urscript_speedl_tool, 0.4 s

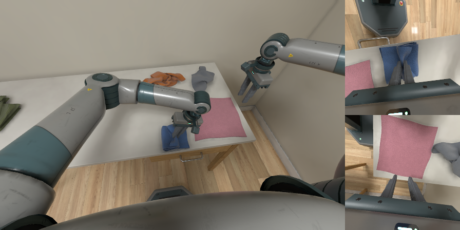R 357 512 467, 0 100 0, -13 0 99, 40. L 17 633 313, -34 94 -5, -93 -34 -15, 9. Base. Head -8 55. Camera 1489, 0 82 57, 100 0 0

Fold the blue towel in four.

speedl(in_tool([0.000, 0.000, 0.000, 0.00, 0.00, 0.00]), a=5) # right
rq_move(175) # right
speedl(in_tool([-0.001, 0.030, -0.004, -0.01, 0.00, 0.00]), a=5) # left
rq_move(143) # left
set_base([0.000, 0.000, 0.000])
set_head([0.00, 0.00])
